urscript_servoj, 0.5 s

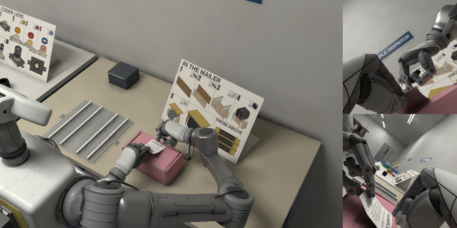R joints 50 51 -72 85 -24 40 79, 595 -57 122, 2 57 -82, 4 82 57, 0, tips 23 48 87, 19 51 134, 6 47 80, -11 43 72. L joints 34 18 -87 99 -68 -92 99, 525 -47 118, 90 -3 -43, -43 1 -90, 0, tips 18 -46 134, 18 -57 135, 7 -48 68, -11 -47 60. Torso joints 798. Base. Camera -270 -674 1257, 61 40 -68, 53 -85 -1
servoj([0.8710, 0.8883, -1.2483, 1.4856, -0.4105, 0.6972, 1.3788]) # right
rq_move(255) # right
set_thumb([0.023, 0.048, 0.087]) # right
set_index([0.019, 0.051, 0.134]) # right
set_middle([0.006, 0.047, 0.080]) # right
set_ring([-0.011, 0.043, 0.072]) # right
servoj([0.5848, 0.3179, -1.5126, 1.7255, -1.1856, -1.6002, 1.7275]) # left
rq_move(255) # left
set_thumb([0.018, -0.046, 0.134]) # left
set_index([0.018, -0.057, 0.135]) # left
set_middle([0.007, -0.048, 0.068]) # left
set_ring([-0.011, -0.047, 0.060]) # left
set_torso([0.798])
set_base([0.000, 0.000, 0.0000])

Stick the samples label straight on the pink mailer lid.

servoj([0.8403, 0.8485, -1.2504, 1.4398, -0.4107, 0.6987, 1.3332]) # right
set_index([0.018, 0.051, 0.134]) # right
servoj([0.5851, 0.3180, -1.5126, 1.7250, -1.1853, -1.5994, 1.7283]) # left
set_thumb([0.018, -0.065, 0.126]) # left
set_index([0.022, -0.038, 0.127]) # left
set_ring([-0.011, -0.046, 0.061]) # left
set_base([0.000, 0.000, 0.0002])
